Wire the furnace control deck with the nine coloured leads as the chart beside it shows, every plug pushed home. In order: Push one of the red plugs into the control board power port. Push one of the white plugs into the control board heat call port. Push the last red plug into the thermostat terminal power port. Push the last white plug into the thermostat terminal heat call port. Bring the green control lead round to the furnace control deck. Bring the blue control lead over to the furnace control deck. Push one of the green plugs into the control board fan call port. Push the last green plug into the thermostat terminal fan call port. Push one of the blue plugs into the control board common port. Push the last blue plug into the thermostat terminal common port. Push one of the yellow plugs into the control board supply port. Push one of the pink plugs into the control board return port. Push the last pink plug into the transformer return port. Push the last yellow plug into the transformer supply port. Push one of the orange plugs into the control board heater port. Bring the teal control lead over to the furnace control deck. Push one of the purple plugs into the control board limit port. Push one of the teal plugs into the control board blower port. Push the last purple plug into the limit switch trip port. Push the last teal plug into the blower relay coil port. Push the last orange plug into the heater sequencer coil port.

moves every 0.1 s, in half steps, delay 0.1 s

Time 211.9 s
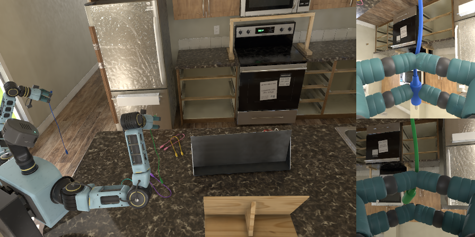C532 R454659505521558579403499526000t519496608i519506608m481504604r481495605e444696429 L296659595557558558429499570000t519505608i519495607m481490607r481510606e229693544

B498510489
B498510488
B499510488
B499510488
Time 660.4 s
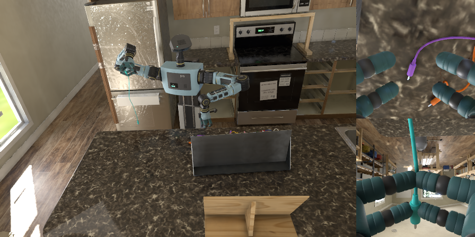C532 R399660655492558419600500490000t519496608i519506608m481509607r481490607e368674750 L528760634503600501527500404035t519526610i519474610m481474610r481526610e596692662

hold
hold
hold
hold
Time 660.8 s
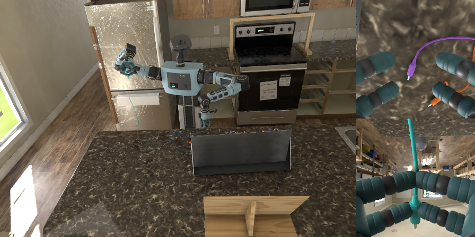C532 R399660655492558419600500490000t519496608i519506608m481509607r481490607e368674750 L528760634503600501527500404035t519526610i519474610m481474610r481526610e596692662

hold
hold
hold
hold
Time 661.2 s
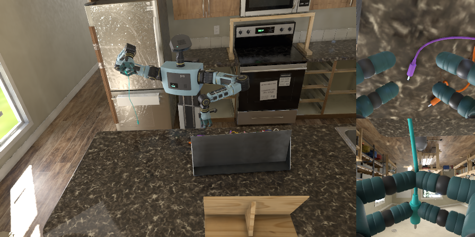C532 R399660655492558419600500490000t519496608i519506608m481509607r481490607e368674750 L528760634503600501527500404035t519526610i519474610m481474610r481526610e596692662

hold
hold
hold
hold
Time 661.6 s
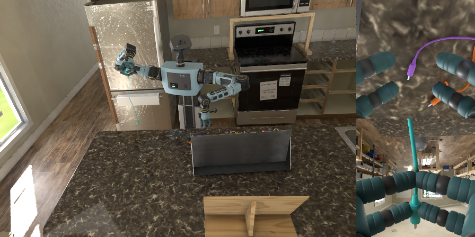C532 R399660655492558419600500490000t519496608i519506608m481509607r481490607e368674750 L528760634503600501527500404035t519526610i519474610m481474610r481526610e596692662

hold
hold
hold
hold
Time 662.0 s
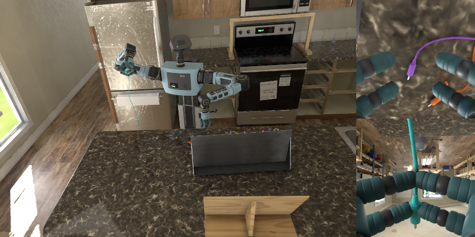C532 R399660655492558419600500490000t519496608i519506608m481509607r481490607e368674750 L528760634503600501527500404035t519526610i519474610m481474610r481526610e596692662

hold
hold
hold
hold
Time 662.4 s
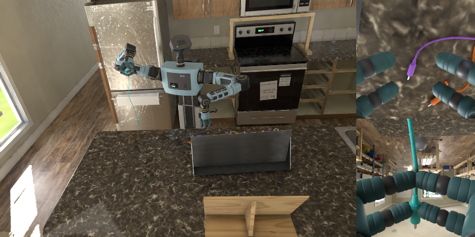C532 R399660655492558419600500490000t519496608i519506608m481509607r481490607e368674750 L528760634503600501527500404035t519526610i519474610m481474610r481526610e596692662

hold
hold
hold
L494512500500508500500
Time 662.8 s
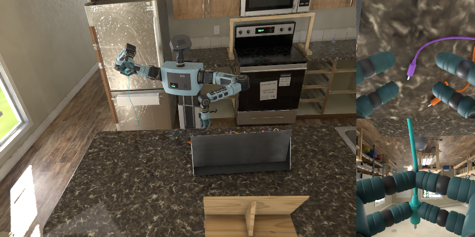C532 R399660655492558419600500490000t519495608i519506608m481509607r481490607e368674750 L528760634503600501527500404035t519526610i519474610m481474610r481526610e596692662

L486526498500518500500
L474546494500530500500
L466558493500538500500
L466558493500538500500
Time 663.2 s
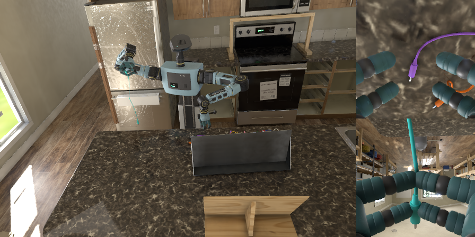C532 R399660655492558419600500490000t519495608i519506608m481509607r481490607e368674750 L526764633504600501519500402035t519526610i519474610m481474610r481526610e594692659

L472550495497532501500
L481532499
L491516501497510501500
L497504503499504502500
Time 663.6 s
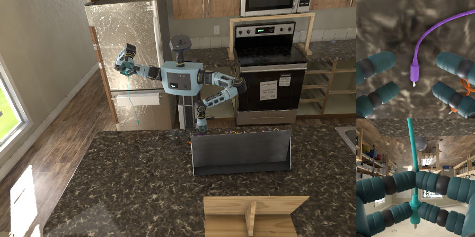C532 R399660655492558419600500490000t519495608i519506608m481509607r481490607e368674750 L522772632504600500501500400035t519526610i519474610m481474610r481526610e589693654

hold
hold
L502500501
hold
hold
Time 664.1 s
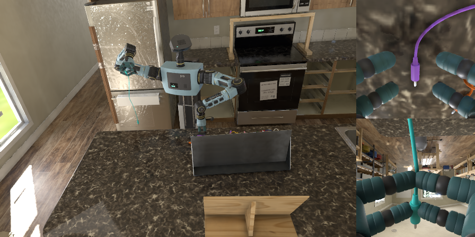C532 R399660655492558419600500490000t519495608i519506608m481509607r481490607e368674750 L521773632503600500499500400035t519526610i519474610m481474610r481526610e589694654

hold
hold
hold
hold
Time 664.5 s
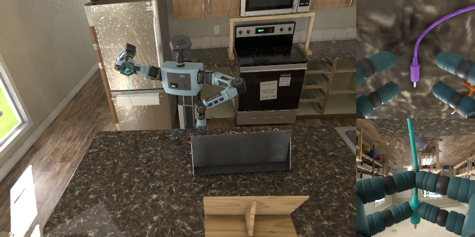C532 R399660655492558419600500490000t519495608i519506608m481509607r481490607e368674750 L521773632503600500499500400035t519526610i519474610m481474610r481526610e589694654

hold
hold
hold
hold
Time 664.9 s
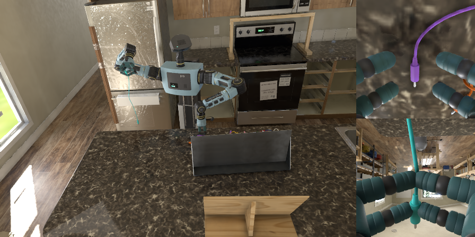C532 R399660655492558419600500490000t519496608i519506608m481509607r481490607e368674750 L521773632503600500499500400035t519526610i519474610m481474610r481526610e589694654

hold
hold
hold
hold
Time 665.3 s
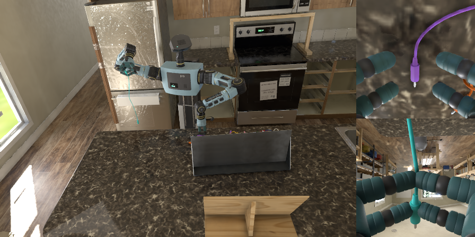C532 R399660655492558419600500490000t519496608i519506608m481509607r481490607e368674750 L521773632503600500499500400035t519526610i519474610m481474610r481526610e589694654

hold
hold
L499520502t500496499i500504499m500504499r500496499e489496491
L498540504e486504488
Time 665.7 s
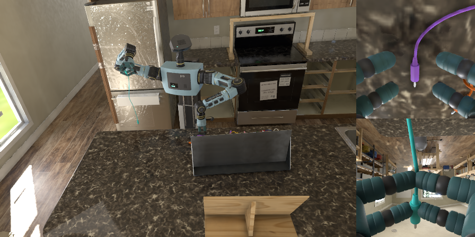C532 R399660655492558419600500490000t519495608i519506608m481509607r481490607e368674750 L521773632503600500499500400035t519526610i519474610m481474610r481526610e589694654

L498554504e483510484
L499554502t500495500i500505500m500505500r500494500
L499544502t500495500i500505500m500505500r500495500
L501534503t500495500i500505500m500505500r500495500
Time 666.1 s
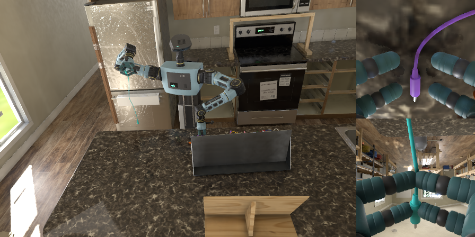C532 R399660655492558419600500490000t519496608i519506608m481509607r481490607e368673750 L521781632504600500499500400025t519520609i519479609m481479609r481521609e586695652

L501520503t500495500i500505500m500505500r500495500
Lt500495500i500505500m500504501r500496501
Lt500495500i500505500m500504501r500496501
Lt500495500i500505500m500504501r500496501
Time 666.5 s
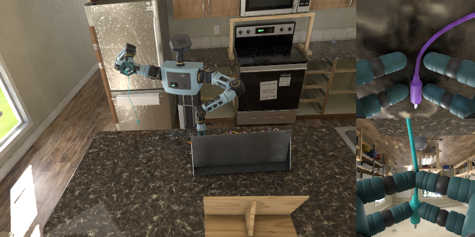C532 R399660656492558419600500490000t519495608i519506608m481509607r481490607e368673750 L520783632503600500499500400012t519514609i519485608m481485607r481514607e586696651

Lt500496501i500504501m500503502r500497502
Lt500496501i500504501m500498502r500502502
Lt500496501i500504501
Lt500496501i500504501
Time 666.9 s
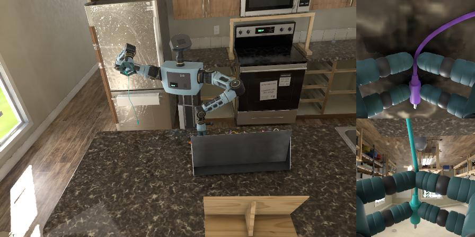C532 R399660656492558419600500490000t519495608i519506608m481509607r481490607e368673750 L520783632503600500499500400002t519508608i519490608m481488607r481512607e586696651

Lt500496501i500504501
Lt500498501i500504501
Lt500496497i500507495m500506497r500493497
Lt500491492i500514488m500514490r500486490
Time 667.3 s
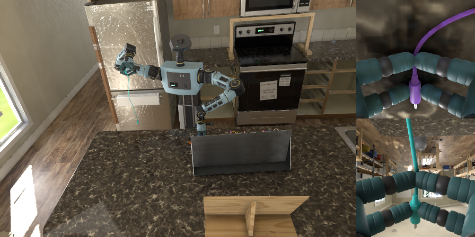C532 R399660656492558419600500490000t519495608i519506608m481509607r481490607e368673750 L520783632503600500499500400000t519506609i519492609m481487607r481513607e585696651

Lt500487488i500519481m500520484r500481484
Li500518483m500518486
Lr500483487
Lt500489491
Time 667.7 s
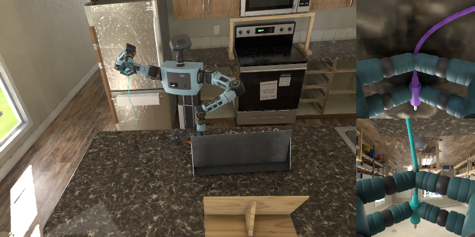C532 R399660656492558419600500490000t519496608i519506608m481509607r481490607e368673750 L520783632503600500499500400000t519504606i519494606m481490605r481510605e586696651

hold
hold
hold
hold
hold
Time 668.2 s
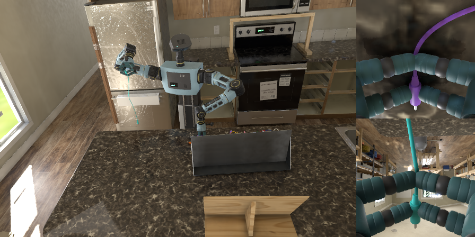C532 R399660656492558419600500490000t519496608i519506608m481509607r481490607e368673750 L520783632503600500499500400000t519504606i519494606m481490605r481510605e586696651

L504500500
L506490496
L510470485501498498500i500517484
L516450470500492500500r500483486
L521434454500478500500r500483485
L528430442500462500500m500518485
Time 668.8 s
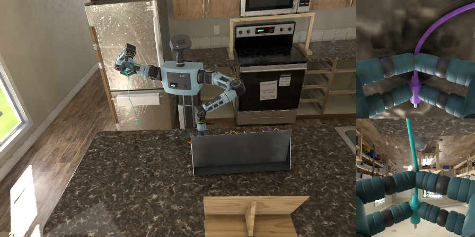C532 R399660655492558419600500490000t519496608i519506608m481509607r481490607e368673750 L522780630503600500500500400000t519504607i519494606m481490606r481510607e587695652

L530436432500438500500
L532448427500418500500
L531456424497402501500e498488499
L531462424497394501500r500482484e493486495
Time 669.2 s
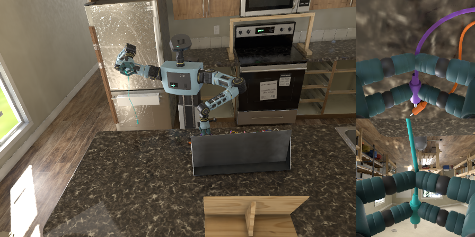C532 R399660655492558419600500490000t519496608i519506608m481509607r481490607e368673750 L526770620503600501529500404000t519504607i519494607m481490607r481510607e589693654

L529464423497392501500
L525464422497392501500
L524464419496392498500m500518484
L522468414496394498500
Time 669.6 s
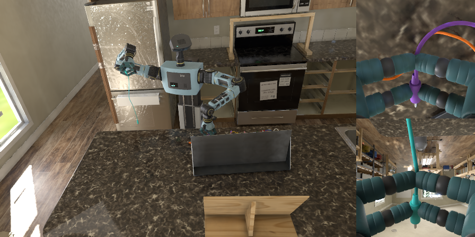C532 R399660655492558419600500490000t519495608i519506608m481509607r481490607e368673750 L531764607501600502577500437000t519504607i519494607m481490607r481510607e588691653

L518480408496406498500
L516494403496422500500e448496464
L511512405496446500500e439502460
L508524412496466500500e436510461
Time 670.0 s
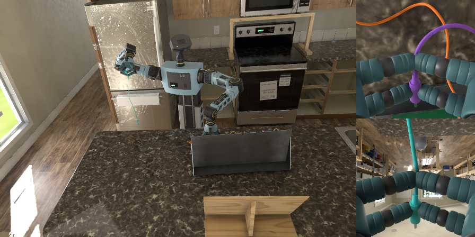C532 R399660655492558419600500490000t519495608i519506608m481509607r481490607e368673751 L534760592501600501599499486000t519504607i519494607m481490607r481510607e582690649

L504526432e444512469
L502522453
hold
L501506492498500499500i500517484
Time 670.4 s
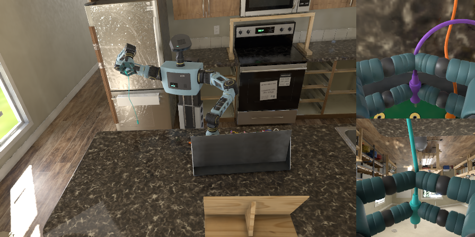C532 R399660655492558419600500490000t519495608i519506608m481509607r481490607e368673750 L534764580500600501600500501000t519504607i519494606m481490607r481510607e573692644

hold
hold
Lt500488490
hold
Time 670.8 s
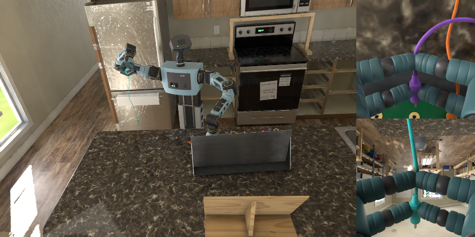C532 R399660655492558419600500490000t519495608i519506608m481509607r481490607e368673750 L535765578501600500600499501000t519504607i519495606m481490607r481510607e572692643

L501500498
L500498485496502500500
L501498470494504500500
L500500468494504500500
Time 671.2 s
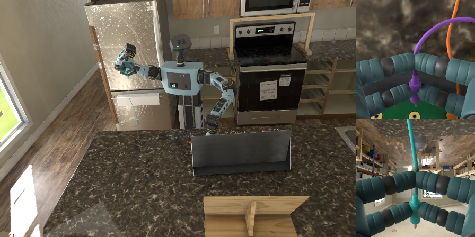C532 R399660655492558419600500490000t519495608i519506608m481509607r481490607e368673750 L534765577501600500600499501000t519504607i519494607m481490607r481510607e571692643

L500504474
L499506480
L502506486
L501504487
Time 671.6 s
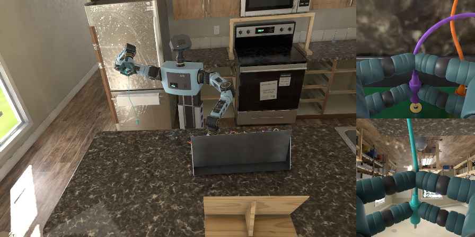C532 R399660655492558419600500490000t519495608i519506608m481509607r481490607e368673750 L534766573501600498600499499000t519504607i519494607m481490607r481510607e568693641

L501500487
L502496486
L500496483
L501498481
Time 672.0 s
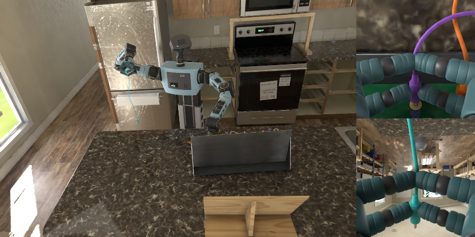C532 R399660656492558419600500490000t519495608i519506608m481509607r481490607e368673750 L534766571501600497600499499000t519504607i519494607m481490607r481510607e565694640

L501498481
L502498479
L503500477
L501502481i500518484
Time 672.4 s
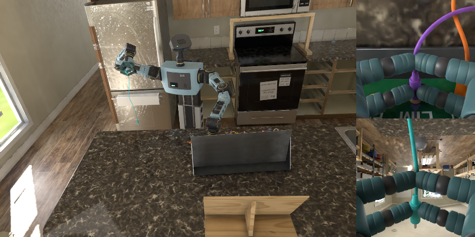C532 R399660656492558419600500490000t519495608i519506608m481509607r481490607e368673750 L535765569501600497600499499000t519504607i519494607m481491607r481509607e562695639

L501502487
L501502492
L501502498i500518483
L501502503
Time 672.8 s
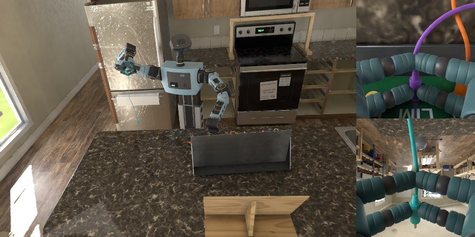C532 R399660657492558419600500490000t519495608i519506608m481509607r481490607e368673750 L535765568501600497600499499000t519504607i519495607m481491607r481509607e561696639

L500502504
L500502504
L500502504
hold
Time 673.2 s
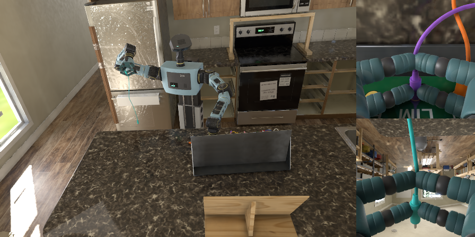C532 R399660655492558419600500490000t519495608i519506608m481509607r481490607e368673750 L534765568501600496600499499000t519504607i519495607m481491607r481509607e563695639

hold
hold
hold
hold
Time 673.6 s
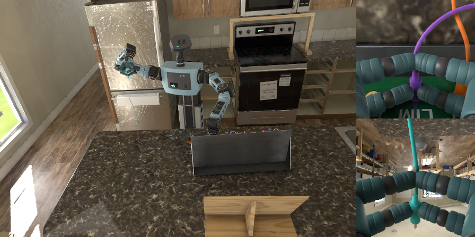C532 R399660655492558419600500490000t519495608i519506608m481509607r481490607e368673750 L535765568501600497600499499000t519504607i519495607m481491607r481509607e563695640

hold
hold
hold
hold
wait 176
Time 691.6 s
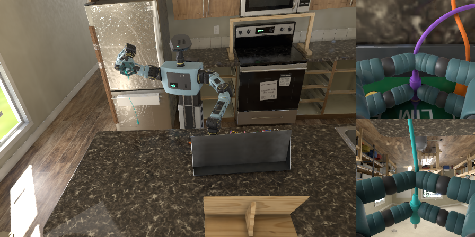C532 R399660655492558419600500490000t519496608i519506608m481509607r481490607e368673750 L535765568501600497600499499000t519504607i519495607m481491607r481509607e563695640

hold
hold
hold
hold
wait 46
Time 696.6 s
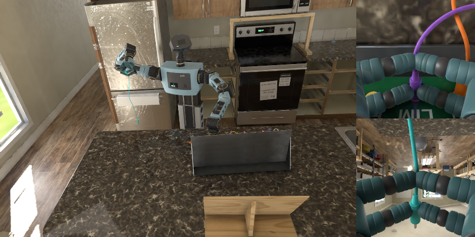C532 R399660655492558419600500490000t519496608i519506608m481509607r481490607e368673750 L535765568501600497600499499000t519504607i519495607m481491607r481509607e563695640

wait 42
Lt500490491i500516485m500515486r500484486
Lt500501498i500504495m500505495r500495495
Lt500515502i500487502m500490502r500510502
Lt500519503i500480504m500483504r500517504
Lt500519503i500478503m500481504r500519504
Li500480502m500487502r500513502
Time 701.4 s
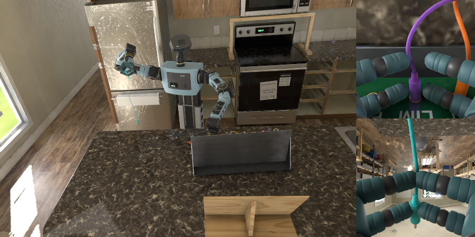C532 R399660655492558419600500490000t519496608i519506608m481509607r481490607e368673750 L534766568501600497600499499020t519519610i519483609m481481609r481519609e563695640

Lt500504501i500493501m500495501r500505501
Lt500501500i500499500
Li500499500m500500501
Li500500499m500501500
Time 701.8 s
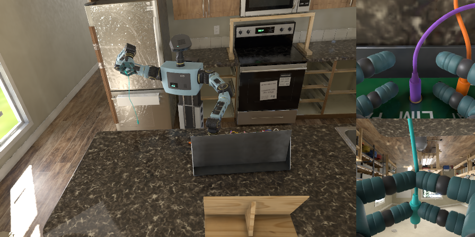C532 R399660655492558419600500490000t519496608i519506608m481509607r481490607e368673750 L534766568501600497600499499036t519526610i519474610m481474610r481526610e563695640

L501496503i500501500m500500499
L500490506i500500501m500500499
L500478515i500500501
L501462529
L503442545
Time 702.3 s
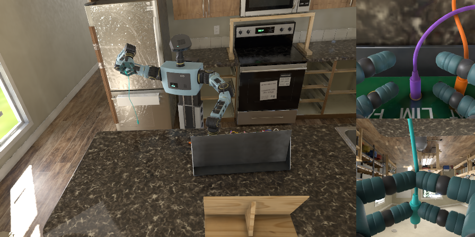C532 R399660655492558419600500490000t519496608i519506608m481509607r481490607e368673750 L534764569501600497600499499035t519526610i519474611m481474610r481526611e564694640

L507418557e560454529
L513396564502500501500
L518378561504500502500
L524372553506500502500
